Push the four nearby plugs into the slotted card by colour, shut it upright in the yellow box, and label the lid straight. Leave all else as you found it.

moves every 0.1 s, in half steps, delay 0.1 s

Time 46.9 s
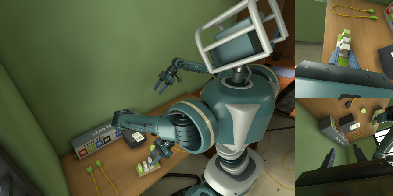C533 R504631471435570471540499409054e611617493 L487694389431567471460499592027e461619393

L499494497
hold
L500498500
hold
hold
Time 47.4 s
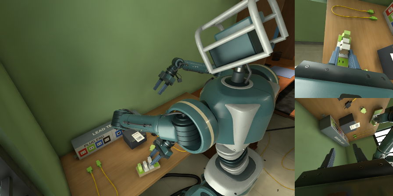C533 R504631471435570471540499409054e611617493 L487693388431567471460499592027e461619392

hold
L500504500
L500510500497500501500
L500512500
L500512500
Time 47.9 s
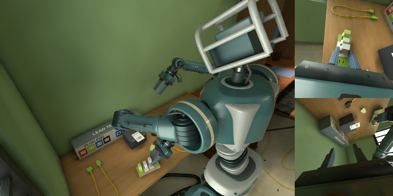C533 R504631470435570471540499409054e611617493 L487694388431566471460499592027e461619393

L500512500
L499512502
L499512502
L500510500
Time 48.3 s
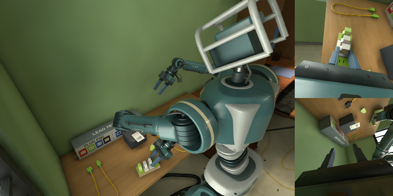C533 R504631470435570471540499409054e611617493 L487697388431566470460499592027e462621393

L501506498
hold
hold
L500502500500498500515
hold
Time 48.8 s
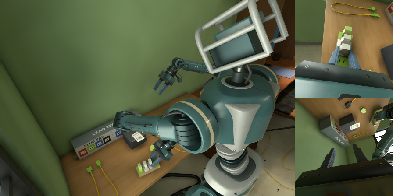C533 R504631471435570471540499409054e611617493 L487698389431566471460499592027e462621393

hold
hold
hold
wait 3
L511480505
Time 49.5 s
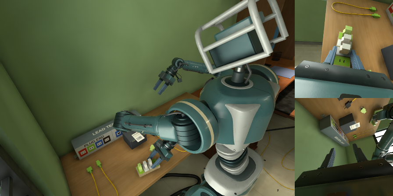C533 R504631471435570471540499409054e611617493 L487698389431566470460499592042e462622393

L522460510501500498500e506474522
L527442514502500494500e508444536
L524434515504496491512e504424532
L516446518511488481500e481428494
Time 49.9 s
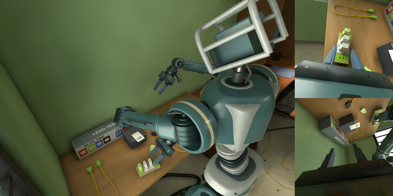C533 R504631471435570471540499409054e611617493 L491690390432568471460499592042e463615397

L508462521515484470500
L502480525521480461500
L501492529525476457500
L500498530530476456500
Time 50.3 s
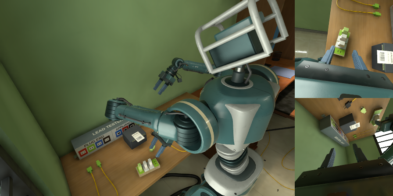C533 R504631471435570471540499409054e611617493 L493681395452583473449499586054e456602389

L501498533532476457500
L499498537534476458500
L499500537535476460500
L501502538538476462500
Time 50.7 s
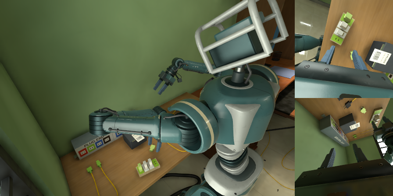C533 R504631470435570471540499409054e611617493 L493681402486598488434499575054e447599365

L499504539540476463500
L499506539541476466500
L496508540542476468500e510510422
L495514541544476469500
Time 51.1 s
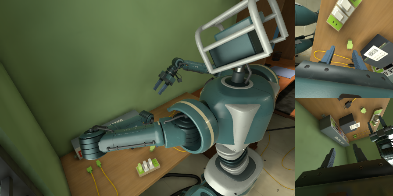C533 R504631470435570471540499409054e611617493 L493682411512598517421499561054e447602343

L496520540545476472500
L494534534541478476500
L494544530535482480500
L498542519525490487500
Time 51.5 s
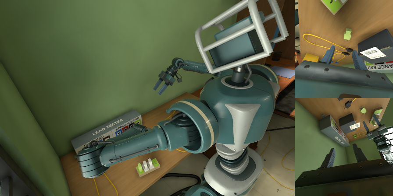C533 R504631470435570471540499409054e611616493 L492685418524585547412499547054e449606331

L502534510514494493500
L502518505
L501506503
hold
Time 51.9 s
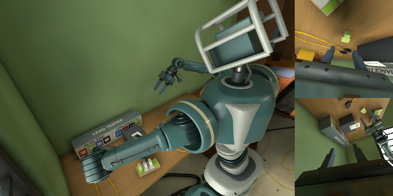C533 R504631470435570471540499409054e611616493 L491694422527574561408500540054e450612331

hold
L500512500
L500526500
L502538501
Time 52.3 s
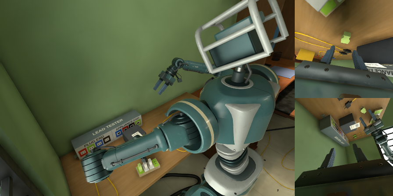C533 R504631470435570471540499409054e611616493 L491695422527574561408500540054e450612332

L502542501
L500536500
L500524500
L500514500500502500500
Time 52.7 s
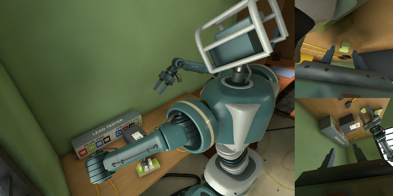C533 R504631471435570471540499409054e611616493 L491703422527574561408500540054e451617334

L500504500
hold
L500500500499500502460
L500500500500500500460
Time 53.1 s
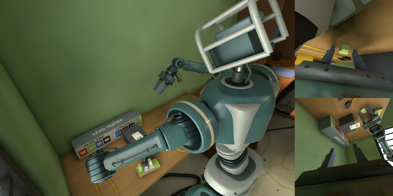C533 R504631471435570471540499409054e611616493 L492704422528574561409500541054e451618335

L500500500500500500460
L498500499500500500460
L499500502500500500463
hold
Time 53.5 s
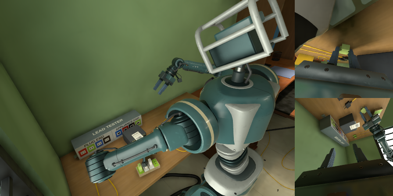C533 R504631471435570471540499409054e611616493 L492704422528574561409500541028e451618335

L500500500
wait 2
L502474496497502503500
L503444493491504505500e490454498
L504428486483508510500
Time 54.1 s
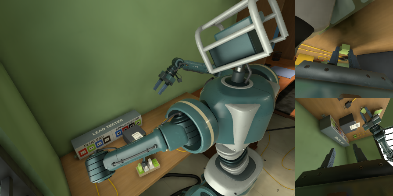C533 R503631471435570471540499409054e611616493 L492702422527575560409500542027e450616334

L508428477474514515500
L511440470465518520500
L512452466459522524500
L511466464456524527500e487470560
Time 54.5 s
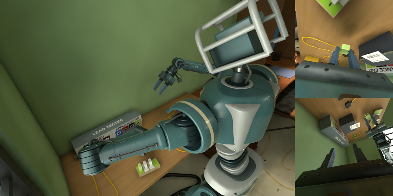C533 R504631470435570471540499409054e611617493 L493687417523587543413499550027e448605335

L508478462457524529500e490472578
L508488462460524533500e493474591
L505492463461524535500
L504496465462524538500
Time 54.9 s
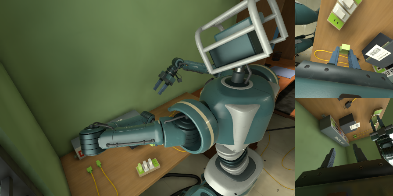C533 R504631471435570471540499409054e611617493 L495682409508599511424499565027e446599350

L504500467464524539500
L504502467465524541500
L504502467466524542500
L505502469468524543500e550510622
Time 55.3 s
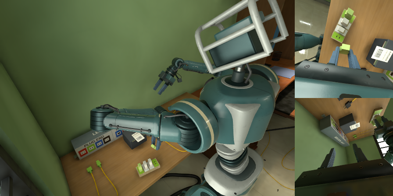C533 R504631471435570471540499409054e611616493 L496681403483598487436499577027e449597374

L504502471472522545500
L501506472475522542500
L500512476479520539500
L495530481485514529500
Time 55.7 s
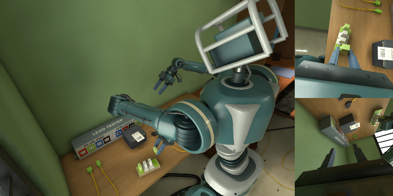C533 R504631471435570471540499409054e611617493 L496682395445579472453499588027e462602398

L491544485491508516500
L490544489495504507500
L492534494499502502500
L496518498
